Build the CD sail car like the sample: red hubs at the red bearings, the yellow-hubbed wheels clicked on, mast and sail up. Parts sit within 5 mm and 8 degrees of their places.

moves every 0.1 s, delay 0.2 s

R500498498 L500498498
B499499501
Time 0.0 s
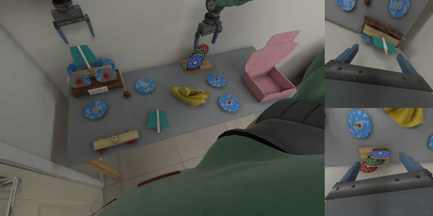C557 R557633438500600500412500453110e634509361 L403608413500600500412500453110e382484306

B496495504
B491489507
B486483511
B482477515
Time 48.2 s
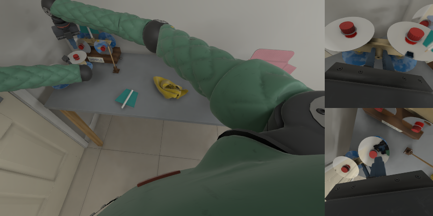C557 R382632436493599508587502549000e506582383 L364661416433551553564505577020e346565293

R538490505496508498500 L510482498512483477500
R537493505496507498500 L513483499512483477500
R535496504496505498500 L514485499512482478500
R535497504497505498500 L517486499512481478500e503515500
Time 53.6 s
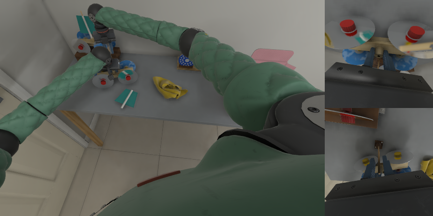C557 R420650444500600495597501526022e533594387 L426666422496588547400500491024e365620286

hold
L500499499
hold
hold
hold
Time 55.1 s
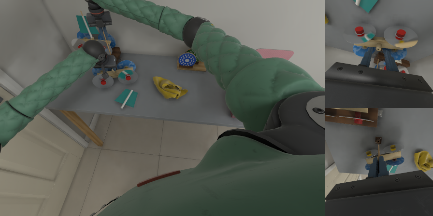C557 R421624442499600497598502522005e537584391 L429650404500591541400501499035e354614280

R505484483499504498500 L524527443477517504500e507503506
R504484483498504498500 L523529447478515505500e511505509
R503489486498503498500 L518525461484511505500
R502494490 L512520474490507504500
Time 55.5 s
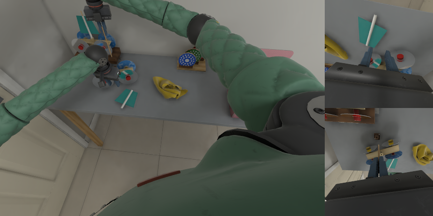C557 R424616437500600496599501516005e540583391 L438659380503599510403501524035e354614280

R500499494 L506516487495504502500
R499501496 L501513494
L499507498499500500500
hold
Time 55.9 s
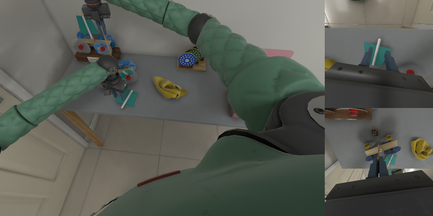C557 R424614433501600495599500514005e540583391 L442667371499600497405500533035e356617280

R500498499
hold
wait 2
R500499495500500500508 L500503499500500500497
R501499492 L500508499500500500496
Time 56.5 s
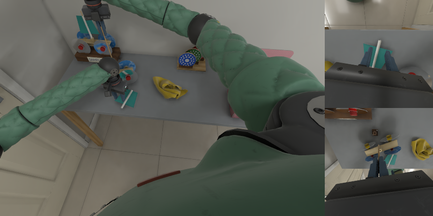C557 R424615433501600495599500514005e540583391 L442669371499600496405501532035e357617280

R501500487 L500516499
R502500483e499503499 L500523499501501501497
R502501481e503496501 L501526499
R503501481e503490503 L501525499500501500497
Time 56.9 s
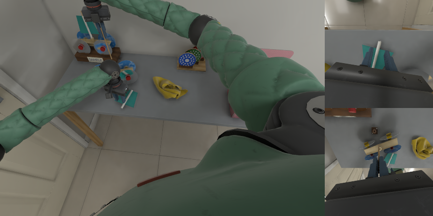C557 R425615429501600495599500514006e542584391 L442675371499600496405500533028e358619279

R502502482e501493502 L500521499
R501504485 L500515498500500500497
R501506491 L500510498
R501507495 L500506499
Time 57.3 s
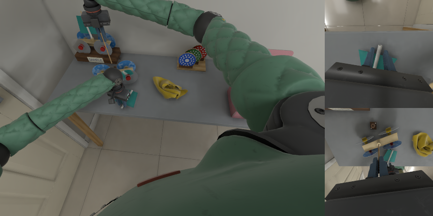C557 R425617422501600495599500514006e546582392 L442685371499600496406500533022e359623278

R500506498
R500503498
R500501498
L500498499501500500497
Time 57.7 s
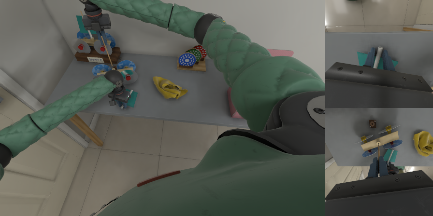C557 R426620421501600495599500514006e547583392 L442687371499600496406500533022e360624278

hold
L499499499500500500497
hold
L500499499500500500497
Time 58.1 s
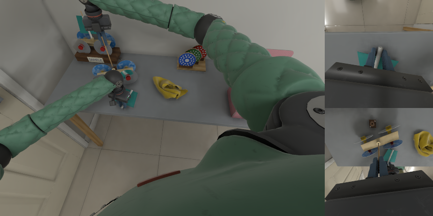C557 R426620421501600495599500514006e547583392 L442687371499600497406500533016e360624278

hold
L500498498500500500497
hold
hold
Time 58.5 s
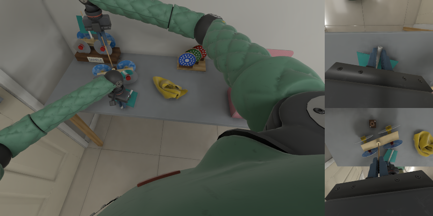C557 R426620421501600495599500514006e547583392 L442687371498600497406500533012e360624278

hold
R499500498
R499503498
R499507498
R499509498
R499507498
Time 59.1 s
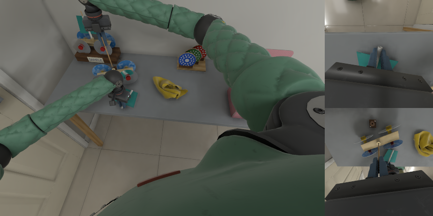C557 R426621421501600495599500514006e547584392 L442687371498600496406500533012e360623278

R500504498
R500501499
hold
hold
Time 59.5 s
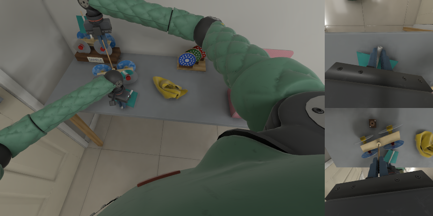C557 R425625421501600495599500514006e547586391 L442687371498600496406500533012e360623278

hold
R500500498
R500502498
R500505498
R500508498
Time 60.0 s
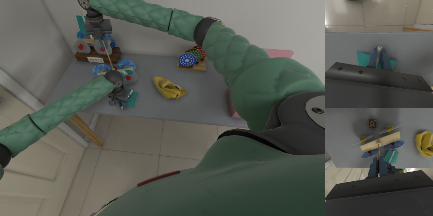C557 R425625421501600495599500514006e547586391 L442687371498600497406500533012e360623278

R500512498
R500514498
R500510499
hold
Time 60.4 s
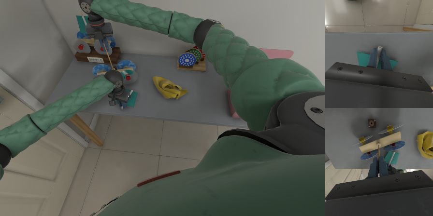C557 R426631421501600495599500514006e547588390 L442687371498600497406500533012e360623278

hold
hold
R500498498500500500527
hold
hold
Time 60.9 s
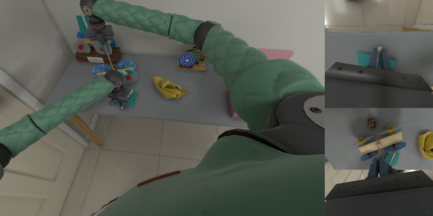C557 R426632421501600495599500514006e547589390 L442686371498600497406500533012e360623278

hold
hold
hold
R499496499 L500498499
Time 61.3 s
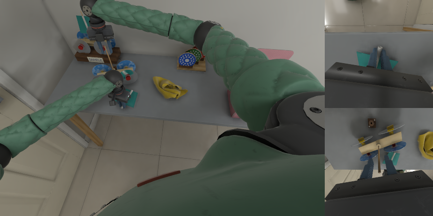C557 R426632421501600495599500514033e547589390 L442687371498600496406500533012e360623278

R499493499 L500497499
R500484499 L500491498502499499500
R500470500 L501483497505498499500
R501460502499503501500 L501474498512495498500
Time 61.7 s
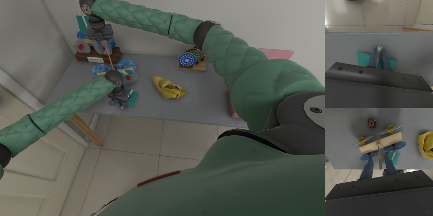C557 R426629421501600495599500514033e547588390 L442685371499600497406500533012e359623277

R504459505497507502500 L501467500519492497500
R510459510495513503500 L499464505525490496500e483500477
R515454516492520505500 L497460513528489496500e485500478
R517455519490524506500 L495459519527490497500e490502483
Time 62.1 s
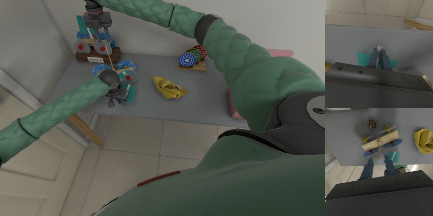C557 R428613424497600491600503504033e548582392 L443673372501597522403496522012e353623270

R517456520488526505500 L494457525528491497500e494504486
R517460519487525504500e505484504 L492454531529492498500e496504490
R515465516488524503500e508477505 L489452534529492498500e500505494
R513470514489522502500e506481504 L487449538529492499500e504507497
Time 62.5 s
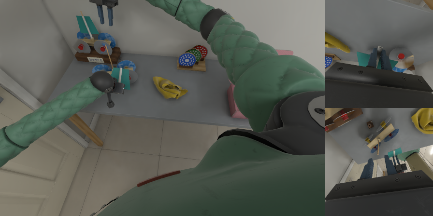C557 R434596433485596478594508468033e553578393 L440656382500581558400494507012e349624263

R510476510490519501500 L487448539529493499500e507508500
R508481507491516500500 L485447542530493500500e510509504
R505486504493512500500 L484447544529494500500e513510507
R503490503495507500500 L483448546529495500500e517512510
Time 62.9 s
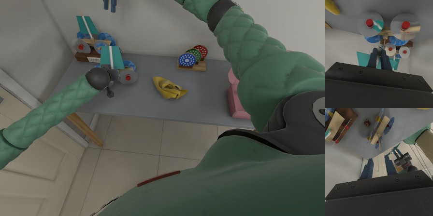C557 R439586438476592470581502442033e558572395 L434635399493551586400495494012e351626263

R501495500498503500500 L483451546529495500500e521514512
L485460540526496501500e523515512
R500498498 L488471531520497501500e521514511
L493485518512498500500
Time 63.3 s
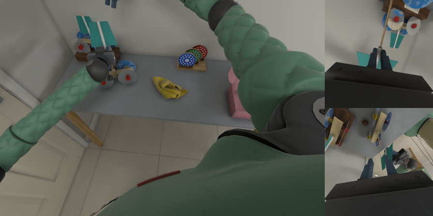C557 R440584439473591467577500436033e558572394 L427616417486515598401499486012e358631266

L497496508506499500500
L499500501
hold
hold
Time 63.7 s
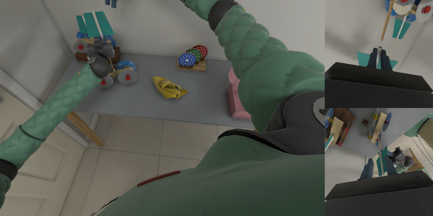C557 R440583439473591467577500436033e558572394 L426612423485504599401500485012e362635267

hold
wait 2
L500499499
L500501498
L500503498499500501500
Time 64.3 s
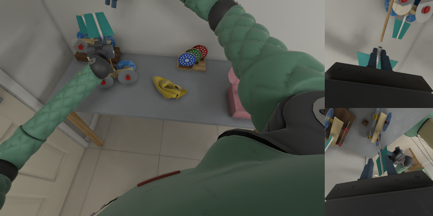C557 R440583439473591467577500436033e558572394 L426613423485504599401500485012e362635267

L501504498
L501505499
L501507499500499500500
L500508498
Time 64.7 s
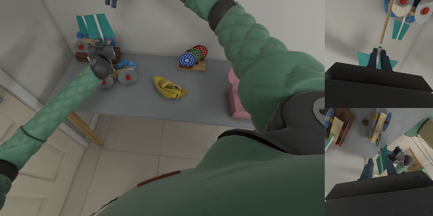C557 R440583439473591467577500436033e558572394 L426615423485505599401499485012e362636267

L500510498e503502500
L499517498
L499525498
L499533498
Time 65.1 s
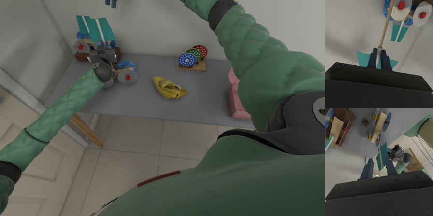C557 R440583439473591467577500436033e558572394 L426621423484505599401499484012e364638266

L499537498e511514493
L499539498
L499540498
L499539498e514515493
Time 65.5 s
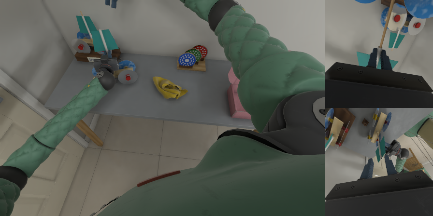C557 R440583439473591467577500436033e558572394 L426636422484505599401499484012e368644261

L499538497
L498534497
R499498498 L499528498
L499517499
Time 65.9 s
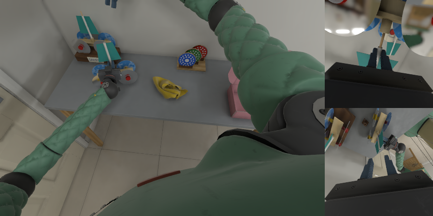C557 R440583439473591467577500436033e558572394 L425652422484505599401499484012e373651257

L500508499e504500504
L500502499e500498506
Le501498505
hold
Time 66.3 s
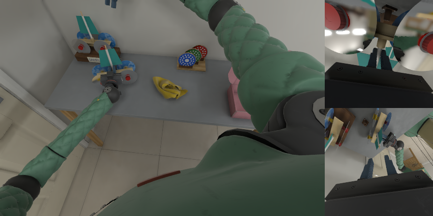C557 R440583439473591467577500436033e558572394 L425658422484505599401499484012e375652256

hold
hold
L500498498500500500520
hold
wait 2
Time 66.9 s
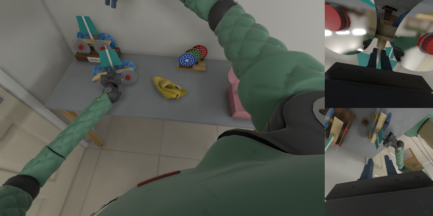C557 R440584439473591467577500436033e558572394 L425658422484505599401499484012e375652256

hold
hold
hold
hold
hold
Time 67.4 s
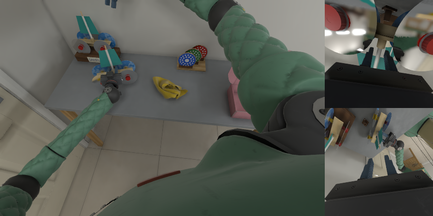C557 R440583439473591467577500436033e558572394 L425658422484505599401499484032e374652256

L500498493
L501498485
L503498474
L505497465
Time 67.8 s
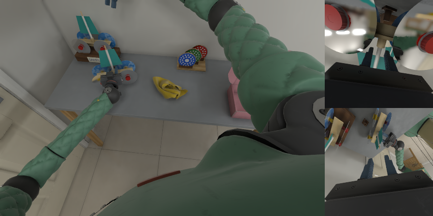C557 R440584439473591467577500436033e558572394 L425658419484505599401499484032e374653254

L506496460e491504477
L506496462
L504497471
L503498481
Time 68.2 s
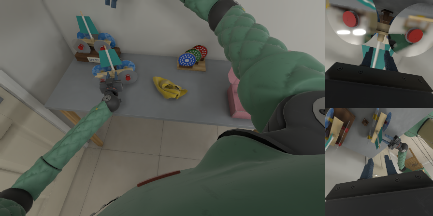C557 R440583439473591467577500436033e558572395 L428657405484505599401499484032e370655243

L501498490
hold
hold
L500498499
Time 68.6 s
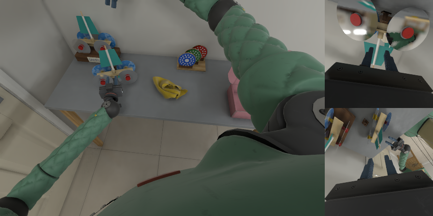C557 R440583440473591467577500436033e558572395 L429657400484505599401499484032e370656239

hold
hold
hold
hold
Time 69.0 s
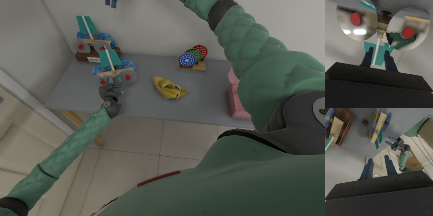C557 R440583439473591467577500436033e558572395 L429657400484505599401499484032e370656239

hold
hold
hold
hold
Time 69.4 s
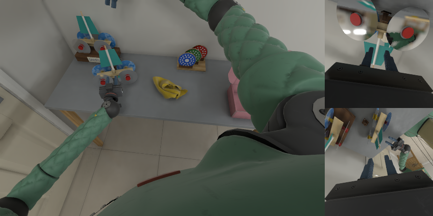C557 R440583439473591467577500436033e558572395 L429657400484505599401499484032e370656239

done
